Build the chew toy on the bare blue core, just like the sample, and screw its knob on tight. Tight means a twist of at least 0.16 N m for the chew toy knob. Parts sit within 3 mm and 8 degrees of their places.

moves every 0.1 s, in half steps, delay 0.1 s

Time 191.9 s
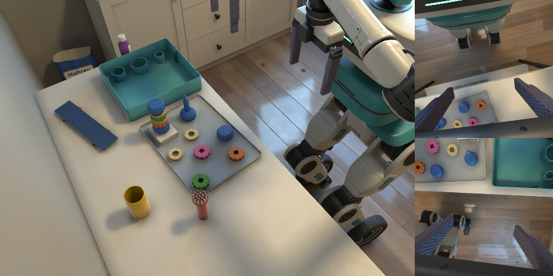C550 R503669511500600500458500591128e549609570 L557668437500600500542500409128e584620370

hold
B501500504
B504500515
B509500529
B514501543
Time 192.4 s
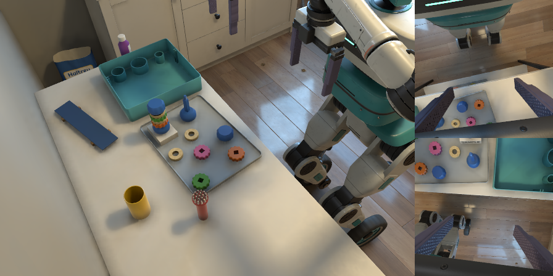C550 R501669507500600500455500589128e546609568 L557668435500600500545500411128e586620369

R499500496 B517501555
R499500496 L500500497 B519501564
B521501569
L501500499 B522501571
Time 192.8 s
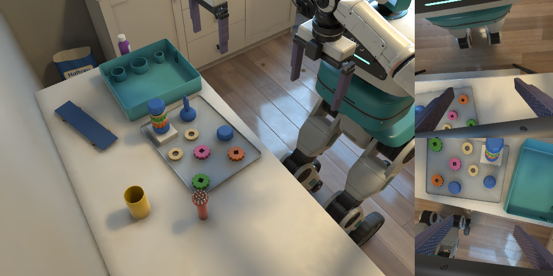C550 R490669481500600500441500580128e526608551 L558668419500600500560500420128e596620360

B521501571
B520502568
B518502561
B516501551
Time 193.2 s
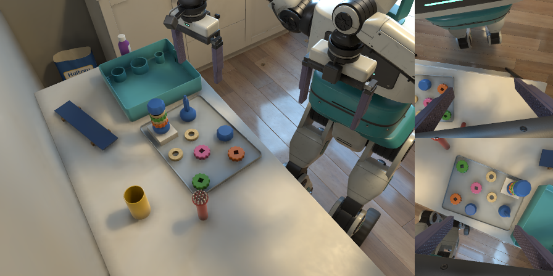C550 R484669447500600500425500566128e503608523 L563668402500600500575500434128e613620352

B512500539
R500500503 B507500525
L500500503 B503500511
R501500504
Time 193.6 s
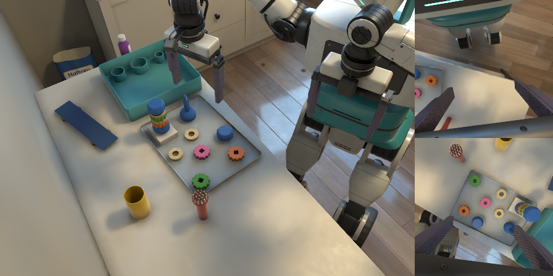C550 R483670430500600500418500558128e493608505 L566668393500600500582500442128e624620349

L499500501
R499500501
hold
hold
hold
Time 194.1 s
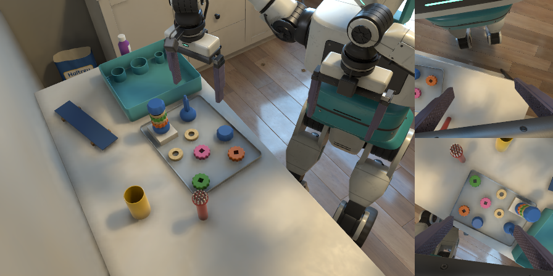C550 R483669431500600500418500558128e493609505 L566668394500600500582500442128e624620349

R507518499500496500460
R517538497500492500460
R524562496500488500460
R532578493500484500500
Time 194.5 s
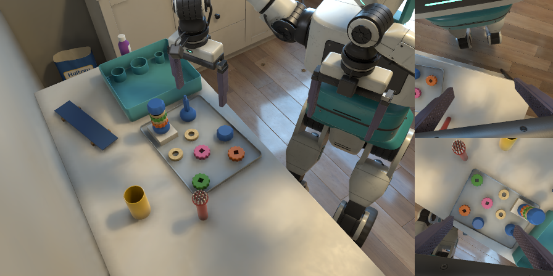C550 R485675431500600500416500555126e492610505 L566668394500600500582500442128e624620349

R538588493500482500460
R538590493500480500476
R538590493499480499500
R538590493499480499500
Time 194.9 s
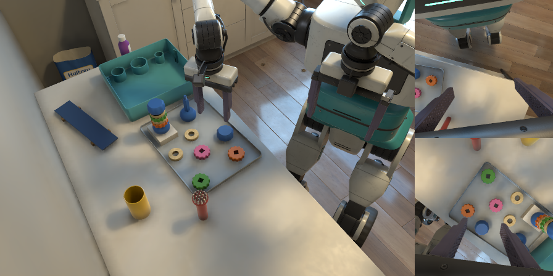C550 R493695429500600501409499542070e489613503 L566668394500600500582500442128e624620349

R538590493499482499500
R538590493499482499500
R538588493499482501500
R537584494499482501500
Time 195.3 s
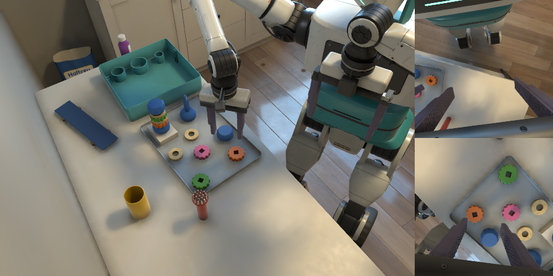C550 R502715427500600501404500529070e485615495 L566668394500600500582500442128e624620349

R530566495499484499500
R518546496499490499500
R510522498
R503506500
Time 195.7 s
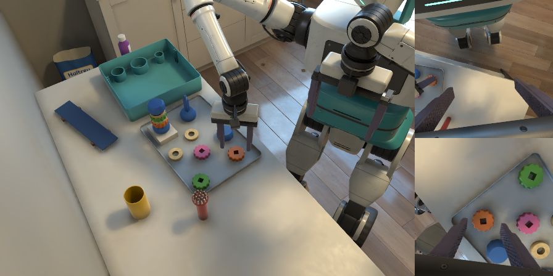C550 R507728427500600501402500519070e483617483 L566668394500600500582500442128e624620349

hold
hold
hold
hold
R500518500
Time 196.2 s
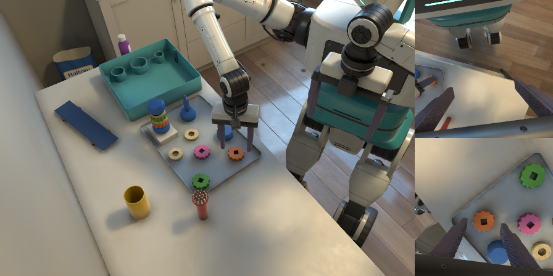C550 R507728426500600500402500519070e483617483 L566668394500600500582500442128e624620349

R500536500
R500542500500498500500
R500538500
R500522500
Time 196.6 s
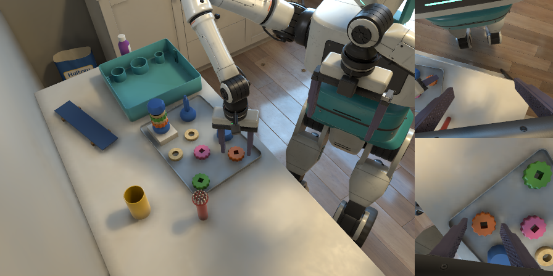C550 R507734426500600500402500519070e482620479 L566668394500600500582500442128e624620349

hold
R500500500
R500500500500500500471
hold
R500500500
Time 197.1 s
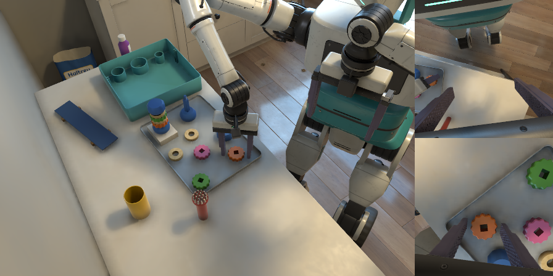C550 R507737426500600500402500518070e481621477 L566668394500600500582500442128e624620349

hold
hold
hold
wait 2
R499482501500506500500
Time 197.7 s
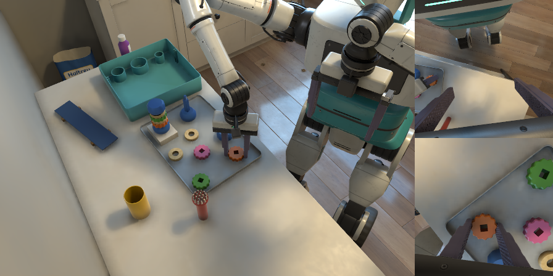C550 R507737426500600500402500518051e481621477 L566668394500600500582500442128e624620349

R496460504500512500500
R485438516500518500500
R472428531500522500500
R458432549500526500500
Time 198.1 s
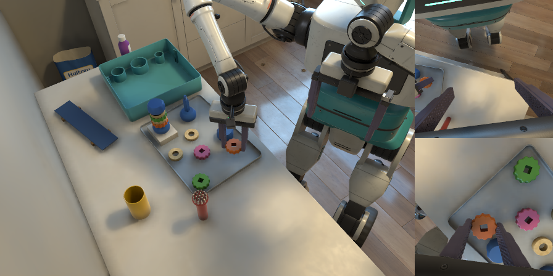C550 R505727429500600500404500529052e483618485 L566668393500600500582500442128e624620349

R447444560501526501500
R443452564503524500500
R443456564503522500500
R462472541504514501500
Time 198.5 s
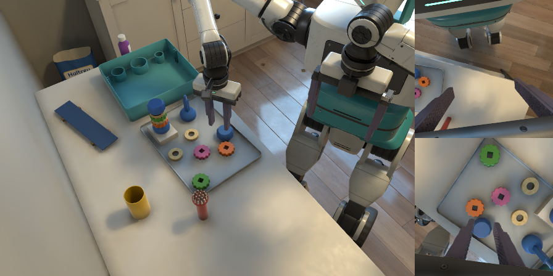C550 R494714441501600499411501546041e486624511 L566668394500600500582500442128e624620349

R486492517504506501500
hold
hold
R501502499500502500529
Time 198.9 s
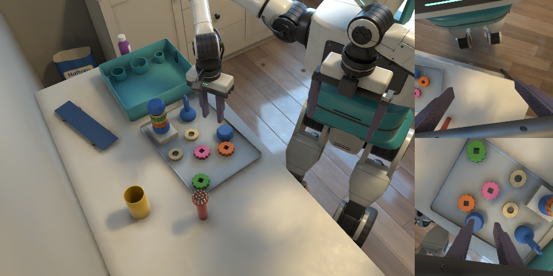C550 R491712445500600500413500550041e487629519 L566668393500600500582500442128e624620349

R507514487500506500500
R515530473500512500500
R525550457500522500500
R533562446499528501500
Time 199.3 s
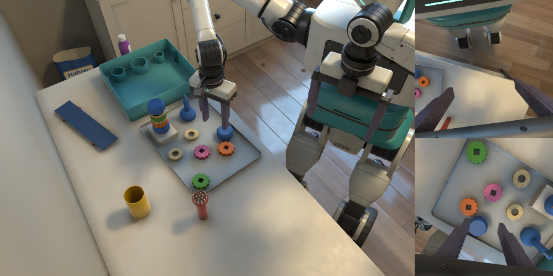C550 R493717441500600500417500556069e486626513 L566668394500600500582500442128e624620349

R532556450499524501500
R522538463499518499500
R511518480
R504506493
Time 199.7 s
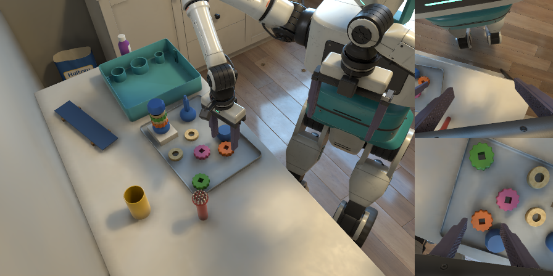C550 R499727432500600501427499568070e483619493 L566668393500600500582500442128e624620349

hold
hold
R499518499
R499536499
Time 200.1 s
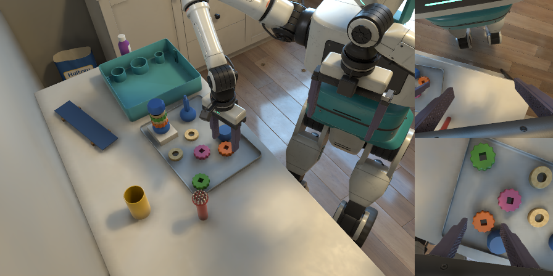C550 R499728431500600500427500569070e482620492 L566668394500600500582500442128e624620349

R499542501
R500538500
R500524500
hold
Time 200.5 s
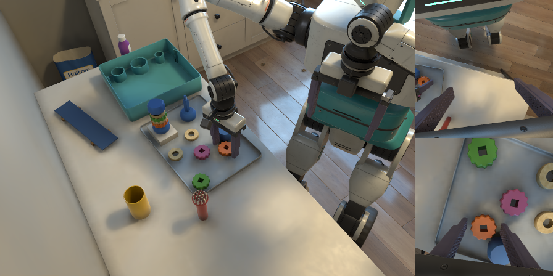C550 R499737431501600500427500569070e481622488 L566668394500600500582500442128e624620349

hold
R500498500499502501471
hold
R500500500500500500500
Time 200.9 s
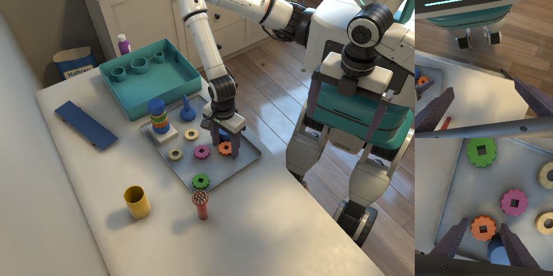C550 R499737431500600500428500569070e481622487 L566668394500600500582500442128e624620349

hold
hold
hold
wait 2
R500482500
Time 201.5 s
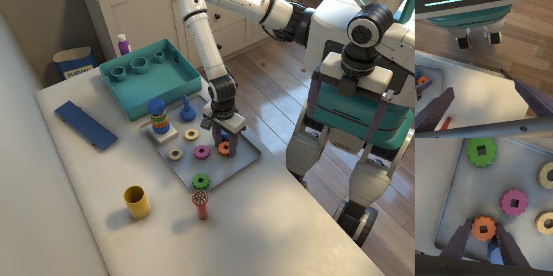C550 R499737431500600500428500569051e481622487 L566668394500600500582500442128e624620349

R500460500500502500500
R500436503
R497418506500504500500
R485414519500506500500
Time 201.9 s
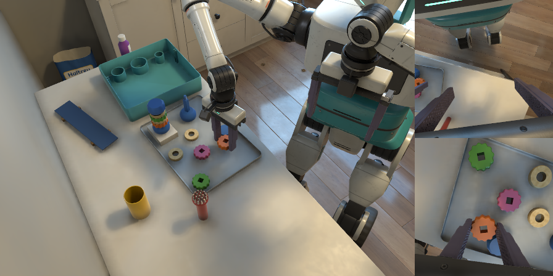C550 R499726432500600499429500570051e482620493 L566668394500600500582500442128e624620349

R471420536501506499500
R457436553503504500500
R447454563503504500500
R448468561503504500500
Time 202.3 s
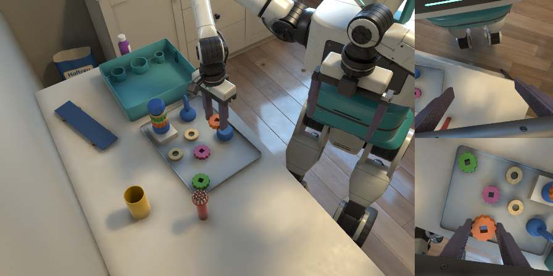C550 R492710440500600499431501573051e486623511 L566668394500600500582500442128e624620349

R455476557504504501500
R455480557503504503500e530506546
R447484566501504501500e547472546
R440490576501506501500e551468545
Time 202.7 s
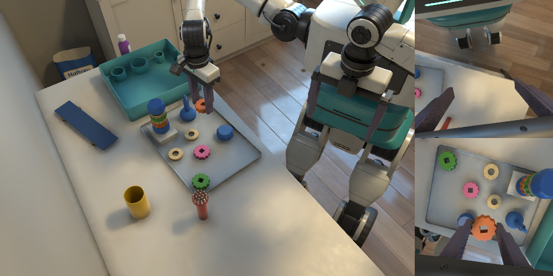C550 R482705452500600499433501574051e490633526 L566668394500600500582500442128e624620349

R439504574
R444516568503504500500
R458518551
R473514533501502501500
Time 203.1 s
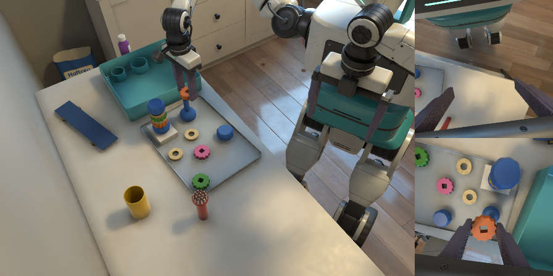C550 R469706468501600499436501576051e500627535 L566668394500600500582500442128e624620349

R487508516
R496502504
hold
hold
R500508500
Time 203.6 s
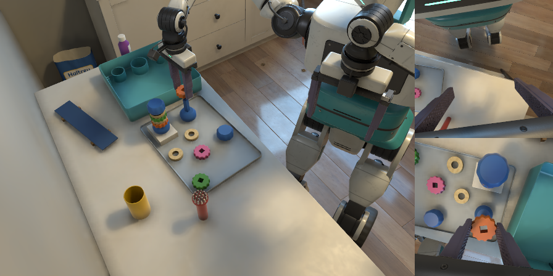C550 R467708471500600500436500577051e502626536 L566668394500600500582500442128e624620349

R500516500
R501520499
R501520499
R500520500
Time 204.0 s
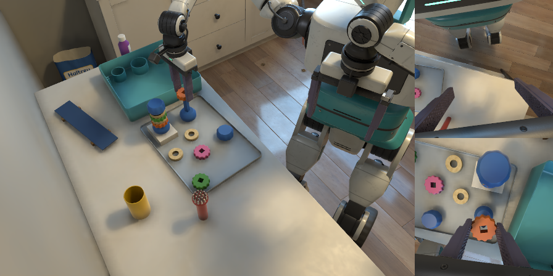C550 R467711470500600500436500577051e501626535 L566668394500600500582500442128e624620349

R500520500
R499520499
R500518500
R500512500
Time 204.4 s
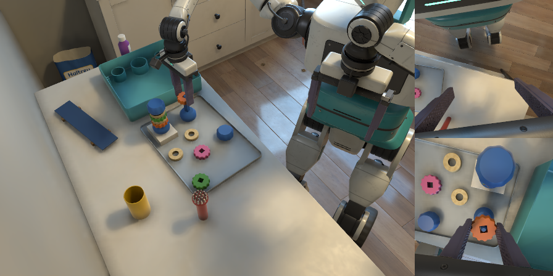C550 R467716470500600500436501577051e500628535 L566668394500600500582500442128e624620349

hold
hold
hold
R499512501
R499526501
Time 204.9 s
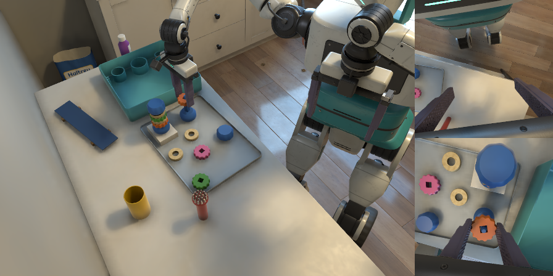C550 R467717470500600500436501577051e500628535 L566668394500600500582500442128e624620349

R500538500
R501540499
R500538500
R500530500
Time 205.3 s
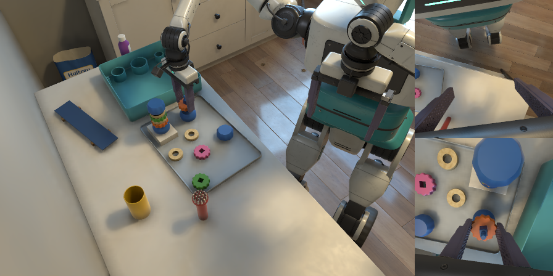C550 R467724470501600500436501577051e498630534 L566668394500600500582500442128e624620349

R500518500
hold
hold
R500500500501500501516
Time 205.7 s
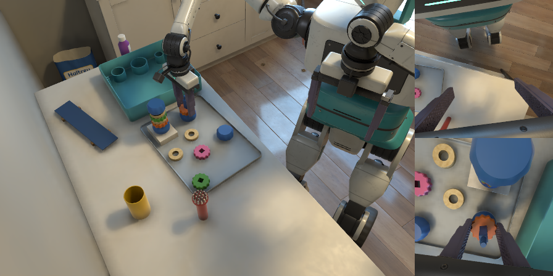C550 R467728470500600500436501577051e497631533 L566668394500600500582500442128e624620349

hold
R500500500500500500500
hold
hold
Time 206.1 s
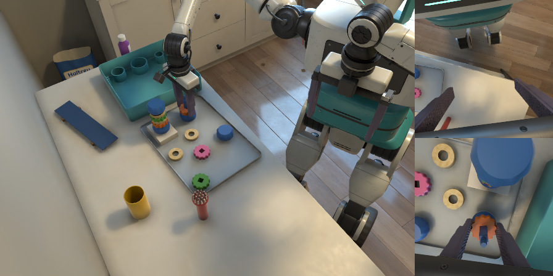C550 R467728470500600500436500577051e496631533 L566668394500600500582500442128e624620349

hold
R500496500
R500480500500502500500
R500460500500506500500
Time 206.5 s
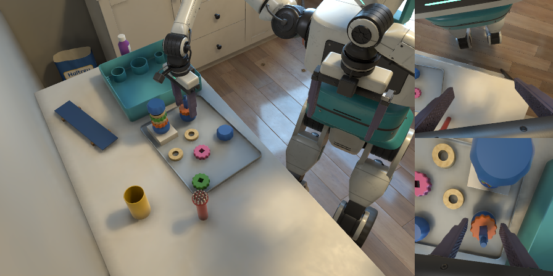C550 R467728470500600500436500577067e497631533 L566668394500600500582500442128e624620349

R500434500500512500500
R499416496500514500500
R487422476500516500500
R475440454500518500500
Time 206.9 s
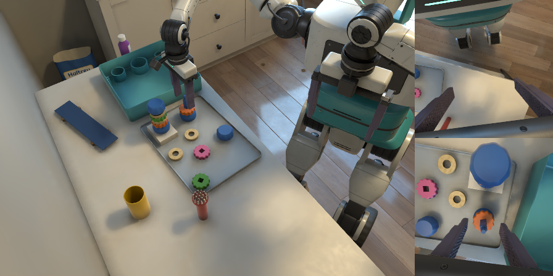C550 R467715470499600500442500581067e500627535 L566668394500600500582500442128e624620349

R481474437500518497500
R496500426500516497500
R518520433500516500500e444598462
R535534450500518500500e460620469
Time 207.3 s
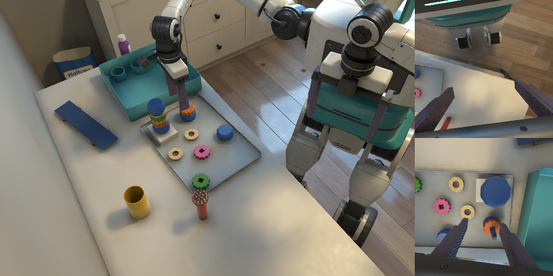C550 R464707457500600500453500588067e490638528 L566668394500600500582500442128e624620349

R542544463500516500500e471618472
R528566477499516501500e491558486
R510580487499514501500
R503574500500510500500
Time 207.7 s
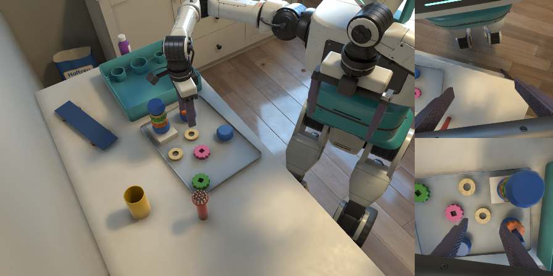C550 R471717449500600500464500593067e484659522 L566668394500600500582500442128e624620349

R500550500499508499500
R500524500
hold
hold
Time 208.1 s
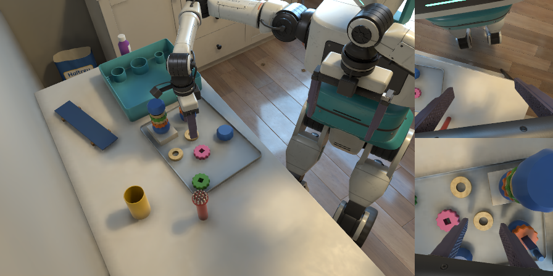C550 R471729449500600500471500596067e484659523 L566668394500600500582500442128e624620349

R500502500
R500516500
R500530500
R501536499
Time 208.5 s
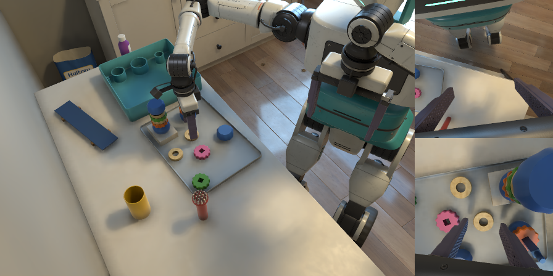C550 R471730449500600500470500596067e484659523 L566668394500600500582500442128e624620349

R501534499
R500522500
hold
hold
